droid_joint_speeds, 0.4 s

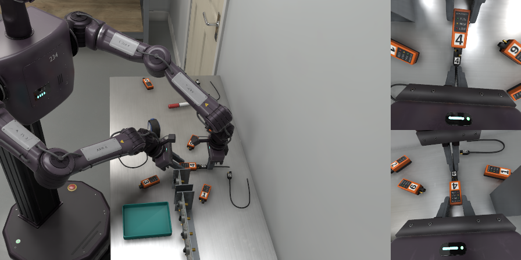R joints 67 2 -100 76 -24 -41 -78, 543 196 21, 59 42 -69, 57 -82 -1, 29. L joints 85 13 -123 29 -70 30 147, 637 262 16, -6 -4 -100, -58 82 0, 4. Torso joints 769. Base. Camera 947 -663 1182, -28 65 -71, 87 48 10

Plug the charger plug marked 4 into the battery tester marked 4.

[0.00, -0.04, 0.01, -0.08, 0.00, 0.04, -0.01, 1.00, 0.02, 0.10, 0.11, 0.18, -0.01, -0.12, 0.05, 0.94, 0.000, 0.000, 0.000, 0.000]
